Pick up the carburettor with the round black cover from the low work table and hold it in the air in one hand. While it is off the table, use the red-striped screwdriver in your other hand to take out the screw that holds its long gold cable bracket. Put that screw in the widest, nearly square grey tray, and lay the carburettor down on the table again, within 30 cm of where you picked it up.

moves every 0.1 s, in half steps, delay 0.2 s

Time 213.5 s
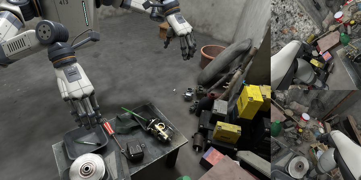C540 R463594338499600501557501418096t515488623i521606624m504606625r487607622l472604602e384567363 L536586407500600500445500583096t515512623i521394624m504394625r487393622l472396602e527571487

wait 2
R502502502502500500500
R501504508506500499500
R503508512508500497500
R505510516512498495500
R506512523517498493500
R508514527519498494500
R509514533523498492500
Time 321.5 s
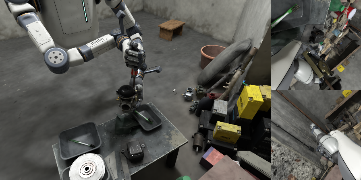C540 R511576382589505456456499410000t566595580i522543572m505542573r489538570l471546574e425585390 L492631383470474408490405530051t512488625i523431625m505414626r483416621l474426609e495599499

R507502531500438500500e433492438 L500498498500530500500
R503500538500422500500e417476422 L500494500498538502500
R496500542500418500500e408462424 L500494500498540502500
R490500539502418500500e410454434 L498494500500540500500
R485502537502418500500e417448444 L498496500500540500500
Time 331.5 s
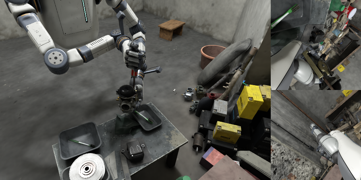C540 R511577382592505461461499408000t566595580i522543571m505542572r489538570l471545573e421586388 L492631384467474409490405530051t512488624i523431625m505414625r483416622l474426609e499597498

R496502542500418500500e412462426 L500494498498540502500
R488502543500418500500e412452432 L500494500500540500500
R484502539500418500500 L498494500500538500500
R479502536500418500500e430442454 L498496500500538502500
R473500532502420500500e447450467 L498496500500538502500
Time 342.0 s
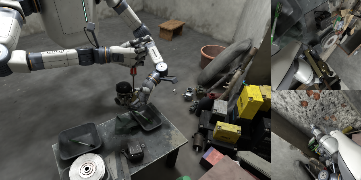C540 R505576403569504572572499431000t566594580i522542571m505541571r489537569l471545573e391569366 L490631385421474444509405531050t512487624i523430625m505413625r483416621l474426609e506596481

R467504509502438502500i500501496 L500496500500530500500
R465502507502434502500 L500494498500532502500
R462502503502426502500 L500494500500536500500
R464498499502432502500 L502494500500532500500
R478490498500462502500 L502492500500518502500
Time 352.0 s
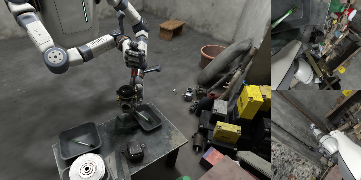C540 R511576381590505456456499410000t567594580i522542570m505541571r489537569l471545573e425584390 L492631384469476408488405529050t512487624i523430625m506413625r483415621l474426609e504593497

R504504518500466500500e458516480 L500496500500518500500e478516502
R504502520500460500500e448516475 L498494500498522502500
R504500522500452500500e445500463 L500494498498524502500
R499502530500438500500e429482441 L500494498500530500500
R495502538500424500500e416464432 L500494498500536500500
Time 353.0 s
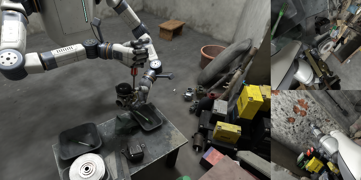C540 R509576400585505553553499415000t567594580i522542570m505541571r489537569l471545573e395572367 L490631385428475435504405531050t512487624i523430625m506413625r483415621l474427609e505596486

R474504518502442504500e474546522 L498498500500526500500
R475508514499446506500e491570537 L498498500500526500500
R473508510500442504500e515556535 L500498500502528500500
R467504509502436500500e534524519 L502496500500530502500
R463502505502432500500 L502494498500532502500
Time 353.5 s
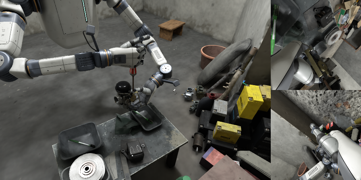C540 R501577406542506591591500458000t567594580i522542570m505541571r489537569l471545573e391580372 L489631386413476457512405529050t512486624i523430625m506413625r483415621l474426609e508594473

R460502500502424502500 L500494498500536500500
R466496499502438502500 L500494500500530500500
R480490498502468502500 L502494500500516502500
R494486499
R500484500
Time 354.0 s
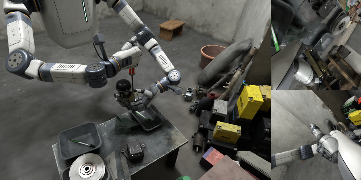C540 R490576407490505599599499510000t567594580i522542570m505541571r489537569l471545573e406577373 L489630387405475481520405525050t512487624i523430625m506413625r483415621l474427609e507588454

R510486503500520504500 L502502502502490498500
R528492502500552502500 L502502502502474498500
R536496499500570500500e422516493 L502500502502466500500
R537496495500572500500e431498488 L502498502502466502500
R533498493500568500500e450476479 L500498500502468502500
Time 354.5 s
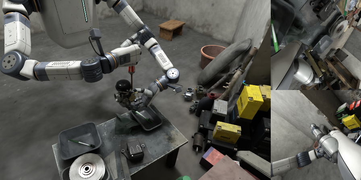C540 R496574407519505598598500481000t567594580i522542570m505541571r489537569l471545573e396579372 L489631386409476467515405527050t512487624i523430625m506413625r483415621l474427609e508592466

R527496490500560500500 L500498500500472502500
R523492490500552498500 L500498500500476500500
R519492488500548496500e521404462 L500498500500478500500
R520496482500552498500e536430479 L500498500500476500500
R524502474500564500500e548478498 L500498498502470502500
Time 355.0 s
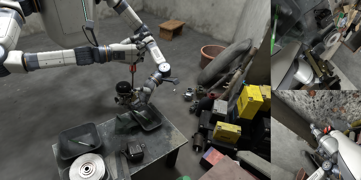C540 R505573404566504575575499434000t567594580i522542570m505541571r489537569l471545573e392564364 L490631385420476445507405530050t512487624i523430625m506413625r483415621l474427609e506595480

R525504468500576500500e563512514 L498500500502464502500
R521504464500582502500 L500498500500460500500
R516500461498582502500 L500498500500460500500
R510498461498582500500e580574565 L500498500500462500500e495496536
R505498462500578498500e569590582 L500498500500464500500
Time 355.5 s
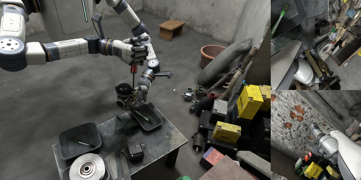C540 R512574393598505517517499402000t567594580i522542570m505541571r489537569l471545573e409566368 L491631384443477421497405530050t512487624i523430625m506413625r483415621l474427609e502596493

R499500468502562498500e551576579 L500498498500472500500
R496500476500550498500e540552568 L500498498500478500500
R496500478500544500500e541528556 L502498498500480500500e503496506
R497500484500534500500 L500494498498484502500
R499504492 L498496500e494502503
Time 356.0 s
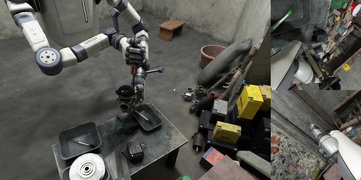C540 R511574383593505463463499407000t567594580i522542570m505541571r489537569l471545573e423583387 L492631384465478409489405528050t512487624i523430625m506413625r483415621l474427609e504594498

R498506498500504498500 Le502496500
hold
R500502500
hold
hold
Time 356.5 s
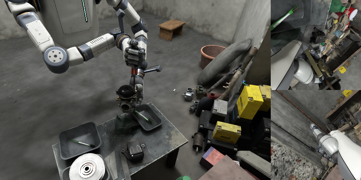C540 R511575381590504456456499410000t567594580i522542570m505541571r489537569l471545573e425583389 L492631384469477408489405528050t512487624i523430625m506413625r483415621l474427609e503594498

R500500502
R498504502
R498506502
R500506500
R500506500
R500506502500498502500
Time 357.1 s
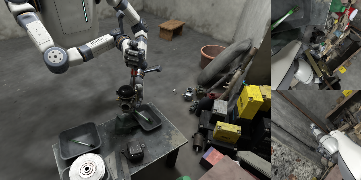C540 R511576382590504456456499410000t567594580i522542570m505541571r489537569l471545573e425584389 L492631384469477408489405528050t512487624i523430625m506413625r483415621l474427609e503594498

R501506508500486502500e480512494 L498496498500506500500
R503504514500472500500e463518487 L500496498500512500500e517490491
R503502516502466500500 L504496498500516500500
R503502516500464500500r500501496 L502496500500518500500
R502502522500456500500 L500496500500522502500
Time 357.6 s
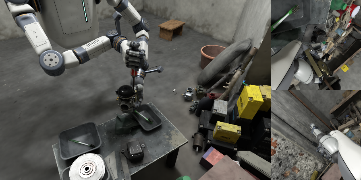C540 R512576385596505472472499404000t567594580i522542570m505541571r489537569l471545573e419586387 L492631384462477411491404528050t511487624i523430625m506413625r483415621l474427609e504594497

R499502532500438500500e431476442 L500496498500530502500
R493502537500424500500e416458430 L500496498498538500500t505473495r507507499l492501500
R486502539502418500500e414442430 L498496500500540500500
R480502538502418500500e423436441 L498496500500538502500
R475500534502420500500e440434454 L500496500500538502500
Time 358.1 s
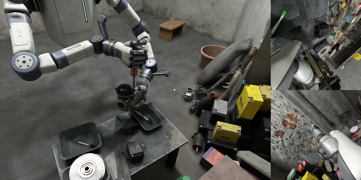C540 R511576394598505522522499402000t567594580i522542570m505541571r489537569l471545573e405581375 L491631384440477424498405530050t512487624i523430625m506413625r483415621l474427609e504595493

R473500528502424500500e452456472 L500496500500536500500
R474502522502434502500e464506499 L500496500500530500500
R474506518502444504500e475556528 L498498500502526500500
R475508514499448506500e492572539 L498498500502526500500
R473508510500444504500e517554534 L500498500500528502500
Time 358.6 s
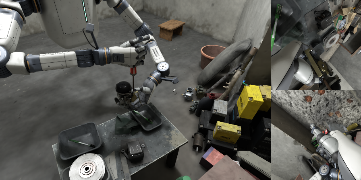C540 R503576404559504581581499441000t567594580i522542570m505541571r489537569l471545573e389574368 L489631386417477449509405529050t512487624i523430625m506413625r483415621l474427608e508594478

R469504507502438502500e539522518 L502496498500530502500
R463502505504430502500 L502494498500532500500
R460502500502424502500 L500496500500536500500
R466496499502442502500 L500494500500528502500
R482488498502474502500
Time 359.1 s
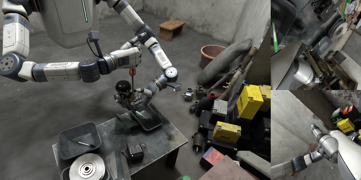C540 R493577407502505600600499498000t567594580i522542570m505541571r489537569l471545573e402579373 L489631387406477475517405525050t512486624i523430625m505413625r483415621l474427608e508589460

R496486500 L502498500502502500500
R500482500
R512486501502522504500 L504502502502490500500
R530494503500554502500e434514492 L502502502502474500500
R538498501500572502500e420516493 L502500502502464500500
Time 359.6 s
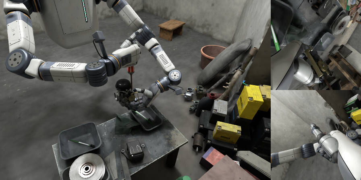C540 R491573407496505600600499505000t567594580i522542570m505541571r489537569l471545573e404578372 L489630387405477478518405525050t512486624i523430625m505413625r483415621l474427608e508588457

R534498497500572500500e431498490 L502498500502464502500
R531498493500566500500e452474480 L502498500500468502500
R527496490500558500500e475448468 L500498500500474500500
R521494490502548498500e500418458 L500500500502478500500
R517492489502542496500e516404459 L500498500500480502500
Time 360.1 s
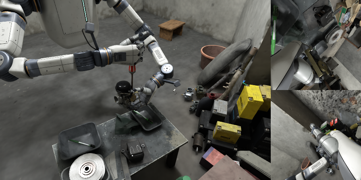C540 R502574405552506585585500447000t567594580i522542570m505541571r489537569l471545573e390575368 L489631386416477451509405529050t512486624i523430625m505413625r483415621l474427608e508594477

R518498482500548500500e530428477 L500500500500478502500
R522498476498562500500e540478498 L500500500500472500500
R525504470498574502500e555522515 L500498500500466500500
R521506466500580502500e572542529 L500498500500462502500
R517502463500582500500e587548542 L500498500500460502500
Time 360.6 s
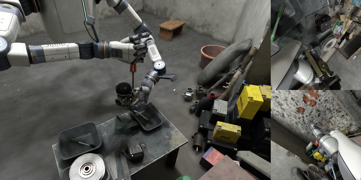C540 R509573398587504548548499412000t567594580i522542570m505541571r489537569l471545573e398564364 L490631385431477432502405530050t512486624i523430625m505413625r483415621l474427608e506595488

R513496463498582498500e589558560 L500498500500462500500
R507496465500578498500e577576579 L500498500500464500500
R501498472500560498500e554568573 L500496498500472500500t503474495
R498502480500542500500e535548557 L500498498500482500500
R498500482500532500500e526532547 L502498498500486500500
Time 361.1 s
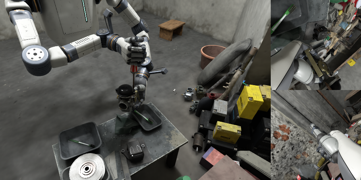C540 R512573387598505482482499402000t567594580i522542570m505541571r489537569l471545573e418579380 L491631384457477413492404529050t512486624i523430625m505413625r483415621l474427608e504595497

R497498484502530498500 L500500500500486502500
R497498486500530498500 L500498500500484500500
R497502490500522500500 L500496498498490500500e504496500
R498506496500512500500 L498494498498496502500e502498500
R500506498
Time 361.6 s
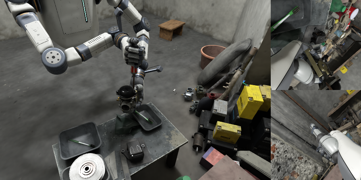C540 R511573382590505457457499410000t567594580i522542570m505541571r489537569l471545573e424584389 L492631384468477408488405528050t512487624i523430625m505413625r483415621l474427608e506593497

L500496500
Le500500500
Le500500500
hold
hold
R500500502
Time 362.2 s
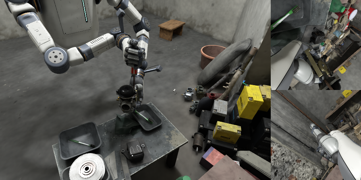C540 R511574381589504456456499410000t567594580i522542570m505541571r489537569l471545573e425584390 L492631384469477408489405528050t512487624i523430625m505413625r483415621l474427608e506593497

R500506500
R500510500
R500512500
R500508500
hold
Le479514506
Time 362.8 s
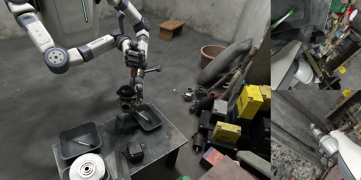C540 R511576381589504456456499410000t567594580i522542570m505541571r489537569l471545573e424585390 L492631384469477408489404527050t512486624i523430625m505413625r483415621l474427608e506593497

L500496498e465524509
Le461524509
Le459524506
R499504506500490500500 L500498500500504500500e466520503
R504504518500458500500e448516473 L500498500502518500500e485512493
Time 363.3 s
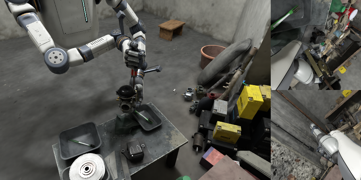C540 R511576381589505456456499410000t567594580i522542570m505541571r489537569l471545573e424585390 L492631384469477408489405528050t512486624i523430625m505413625r483415621l474427608e498598499

R505502533500432500500e416508446 L500496500500532502500
R500500540500420500500e408484430 L500496500498540502500
R494500542500416500500e406464425 L500494500498540500500
R488500541500416500500e410448428 L500496500500540500500
R482502539500418500500e423436439 L500496500500540500500
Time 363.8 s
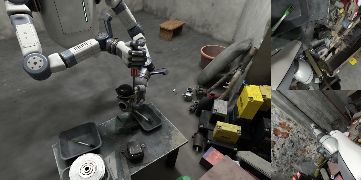C540 R512576392599505512512499401000t567594580i522542570m505541571r489537569l471545573e406583377 L491631384444477420497405530050t512486624i523430625m505413625r483415621l474427608e498599494

R477500534500418500500e436430450 L500496498500538502500
R471500530502422500500e451444465 L498496500500536502500
R472500524502430502500e463492493 L498498500500532500500
R474504518500440504500e476546522 L498498500502528500500
R475506512500444504500e493566535 L500498500502528500500
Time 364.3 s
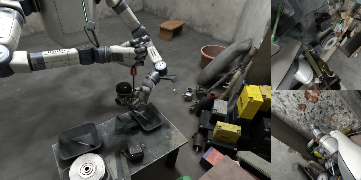C540 R505576403568504573574499432000t567594580i522542570m505541571r489537569l471545573e391571366 L490631385421476444507405530050t512487624i523430625m505413625r483415621l474427608e504597480

R471508509499440506500e517548530 L500500502500530500500
R467504509500436502500e537518515 L502494500500530502500
R463502507500432500500e558494503 L502494500500532502500
R460500500500424502500e582474499 L502494498500536502500
R468496497502440502500e570470498 L500494498500528500500
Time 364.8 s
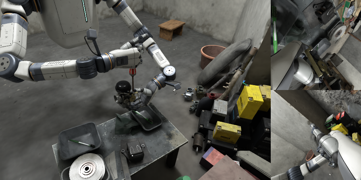C540 R496576407517505598599499483000t567594580i522542570m505541571r489537569l471545574e397580372 L489631387408477469515405526050t512486624i523430625m505413625r483415621l474427608e507593464

R482488498502470502500e536478497 L502492500500514500500
R494486501
R500482500
R512486501500522504500 L502502500500488500500
R530492503498556502500 L502502500500472500500
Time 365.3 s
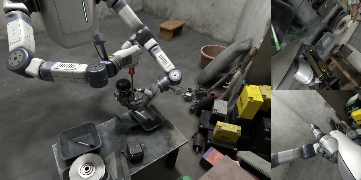C540 R490574406489504599599499511000t567594580i522542570m505541571r489537569l471545573e407576372 L489630387405477481519405524050t512486624i523430625m505413625r483415621l474427608e507588455

R536498501498572500500e419514491 L500502502502464500500
R535496495500572500500e431496488 L500500500502466502500
R531498493500568500500e451476482 L500498500500468502500
R525496492500558498500e476452472 L502498500500472500500
R521494490500552498500e502418460 L500498500500476500500
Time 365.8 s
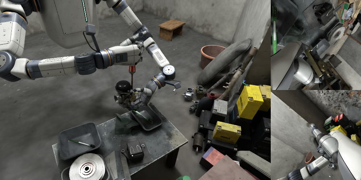C540 R500573405539505592592500461000t567594580i522542570m505541571r489537569l471545573e393578370 L489631386412477458512405528050t512486624i523430625m506413625r483415621l474427608e506594470

R519496486500550498500e525404462 L500498500500476502500
R522498478500558498500e540434479 L498498500500472502500
R525498472500570500500e552488503 L500498500500468500500
R523504468498578502500e567520518 L500498500500464500500
R519506466498580502500e581538533 L500498500500462502500
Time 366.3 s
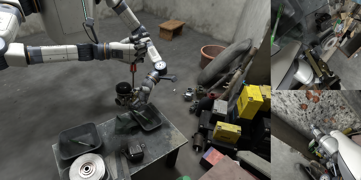C540 R508572399584503554554499416000t567594580i522542570m505541571r489537569l471545573e397562364 L490631385428477434503405530050t512486624i523430625m506413625r483415621l474427608e502598486

R515502463500582500500e590548548 L500498498500460502500
R509498463500584500500e586572570 L500498498500460500500
R503498462500582500500e576590593 L498500500500462500500
R498500460500582500500e569584607 L500500500500462500500
R493506469502564500500e553550585 L500496498500470502500
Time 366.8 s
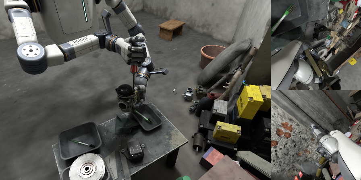C540 R512573387599504483483499401000t567594580i522542570m505541571r489537569l471545573e418577378 L491631384457477413492405529050t512486624i523430625m506413625r483415621l474427608e497599497

R495510486502530500500e524520540
R499506494
R500504498500502500500
R500500500
hold
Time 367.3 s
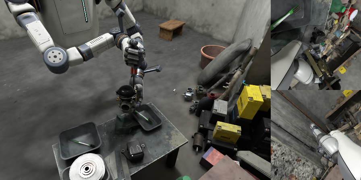C540 R511574381590505456456499410000t567594580i522542570m505541571r489537569l471545573e425584389 L492631384469477408489404527050t512486624i523430625m506413625r483415621l474427608e495599499

L500498500
R500504500
R500510500
R500512500
R500510500
R501506510500478500500e471514489 L500498500500510500500e507498495
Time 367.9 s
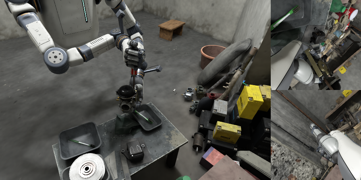C540 R511576381590504456456499410000t567594580i522542570m505541571r489537569l471545573e424584390 L492631384469477408489404527050t512486624i523430625m506413625r483415621l474427608e496599499

R506504527500446502500e433512460 L500498500500526500500e509498487
R505500537500426500500e413494436 L502494498498536500500
R498500540500418500500e408474426 L500494498498540502500
R492502541500416500500e406458425 L500494498498540502500
R486500541500418500500e416440432 L500494500500538500500
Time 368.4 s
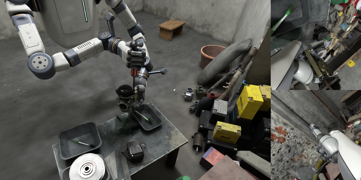C540 R512576390600505502502499400000t567594580i522542570m505541571r489537569l471545573e408584378 L491631384448477418496404529050t512486624i523430625m505413625r483415621l474427608e498599495

R479500536500418500500e427432443 L500494500500538500500
R475500532502418500500e442434457 L498496500500538502500
R474502526502426502500e456464478 L498496498500536502500
R472502522500436504500e467516505 L500496500500530500500
R474506516500444504500e479560530 L500498500500526500500
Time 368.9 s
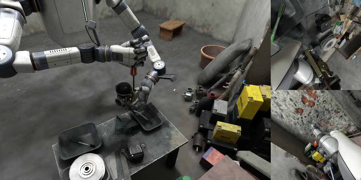C540 R507576401577504564564499423000t567594580i522542570m505541571r489537569l471545573e394571367 L490631385424476439506405530050t512486624i523430625m505413625r483415621l474427608e503597485

R473504512502444502500e501568538 L502496500500526500500
R471510507499438506500e523546530 L500498500502530500500
R465506507500434504500e543514512 L500496498500532502500
R461502505500428502500e564486502 L502494498500534502500
R460502500502426502500e582472499 L500496500500534500500
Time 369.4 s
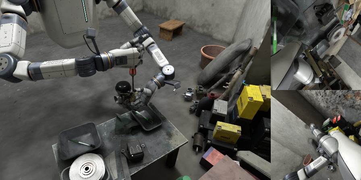C540 R497576406526505596597499474000t567594580i522542570m505541571r489537569l471545574e394581373 L489631386409477465514405527050t512486624i523430625m505413625r483415621l474427608e507593467

R472494498502450502500 L500494500500524500500
R488490499
R496484500 L502496500
R502482500500504504500 L504500502500498500500
R518488502500530504500 L504502502500484500500
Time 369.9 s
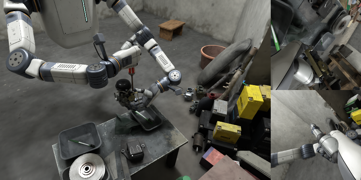C540 R490575406490505599599498510000t567594580i522542570m505541571r489537569l471545573e406577373 L489630387405477481519405524050t512486624i523430625m505413625r483415621l474427608e507588454

R532496503500562502500 L502502500502468500500
R534500499500574500500e418514493 L500500502502464502500
R533498495500570500500e437490484 L500498500500466502500
R531498493500564500500e460466476 L500498500502470502500
R525494490500556500500 L502498500502474502500
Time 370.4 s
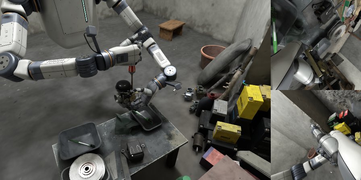C540 R499574406536505593593500464000t567594580i522542570m505541571r489537569l471545573e392578371 L489631386412477459512405528050t512487624i523430625m506413625r483415621l474427608e506595471

R519494490500550498500 L500498500500478500500
R517496485500548498500e527404464 L500500500500478500500
R520498476500558498500e539446485 L500498500500472500500
R525502472500570500500e554494505 L500498500500466502500
R523502468498578502500e568524520 L498498500500464502500
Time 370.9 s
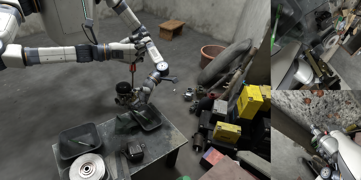C540 R506572402572504569569499428000t567594580i522542570m505541571r489537569l471545573e392562363 L490631385423477441506405529050t512486624i523430625m506413625r483415621l474427608e504597481

R519504466498582502500e585540536 L500500500500462500500
R513500463500582500500 L500498500500460500500
R509498463500582498500e586574572 L500498500500460500500
R504498460500582498500e574592593 L500498498500462500500
R498500460502582500500e569584607 L500498498500462500500
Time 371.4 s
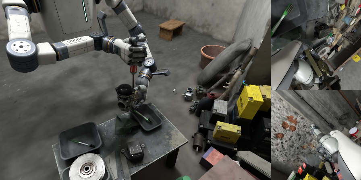C540 R512573390600504504504499400000t567594580i522542570m505541571r489537569l471545573e411567369 L491631384448477417495405529050t512486624i523430625m506413625r483415621l474427608e499599494

R493504471502562500500e551550581 L500496500498472502500
R495510488 L500494500e497500506
R498508496500508500500 L500496498e502498500
Le502498498
hold
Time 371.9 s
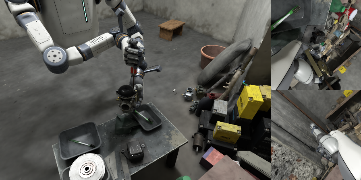C540 R510574381590504456456499410000t567594580i522542570m505541571r489537569l471545573e425583389 L492631384469477408489405528050t512486624i523430625m506413625r483415621l474427608e496598499

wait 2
R502502500
R502506502
R500508502
R500506500
R500506498
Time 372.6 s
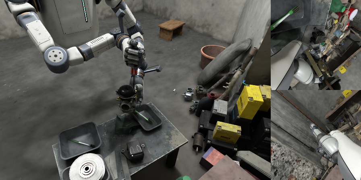C540 R511575382590505456456499410000t567594580i522542570m505541571r489537569l471545573e425583389 L492631384469477408489405528050t512486624i523430625m506413625r483415621l474427608e496598499

R502506502500494500500 L500498500500502500500
R503506516500468500500e458518480 L500498500500514500500e509498493
R505502531500438500500 L500496498500528502500
R503500536500424500500 L500494498500538502500
R498500540500418500500 L500494498500540500500
